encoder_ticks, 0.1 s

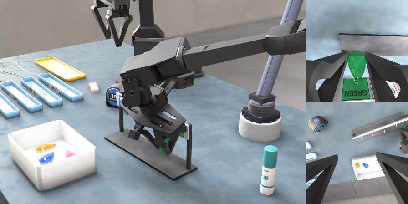R joints 51 13 68 -1 101 55, 322 -148 1052, 0 -3 -100, 7 100 -3, 66. L joints 51 35 74 24 81 -124, 299 47 864, -39 -16 -91, 21 -97 8, 28. Camera 691 732 1292, -44 -81 -38, -88 48 -1
2634,2191,2824,2035,3192,2676,66,2627,2441,2884,2320,2965,643,28

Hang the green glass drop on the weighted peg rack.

2634,2191,2824,2035,3192,2676,66,2631,2440,2889,2321,2962,643,24
